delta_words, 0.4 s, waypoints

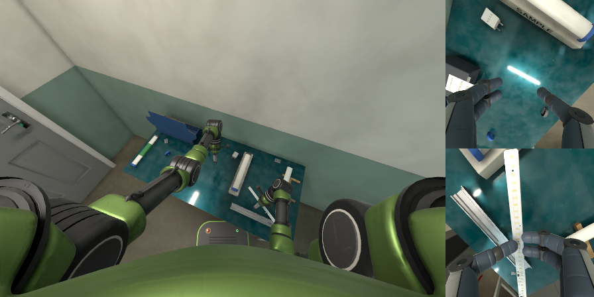R 232 952 184, -2 100 5, 81 -2 58, 5, tips 0 -11 128, 12 11 130, -12 10 130. L -46 867 458, 0 100 0, 0 0 -100, 56, tips 0 37 146, 12 -36 147, -12 -36 147. Base. Camera 1060, 0 86 51, 100 0 0

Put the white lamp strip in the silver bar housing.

R left 135 down 36 near 63 ccw 30 tipleft 1 close 3t500502500i500499499m500498499 L right 0 open 1t500500500i500500500m500500500 B500500500
